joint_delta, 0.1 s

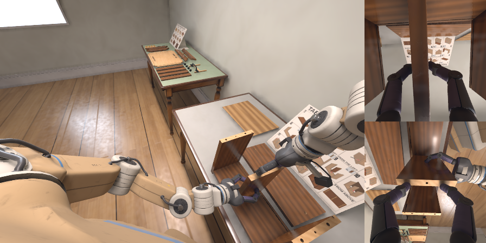R joints 110 13 -113 97 -61 11 37, 421 -105 302, 12 13 -98, -74 67 0, 63, tips 0 -40 146, 0 40 147. L joints 32 8 -93 80 30 -25 -51, 417 -97 165, 69 -64 -33, 68 73 0, 10, tips 0 11 145, 0 -17 145. Torso joints 639. Base. Head 28 44. Camera 89 38 733, 63 34 -70, 47 -88 0

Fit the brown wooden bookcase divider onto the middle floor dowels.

R492498497498504493499501t500500500i500500500 L496497499487501510502490t500466478i500552456 B500500500
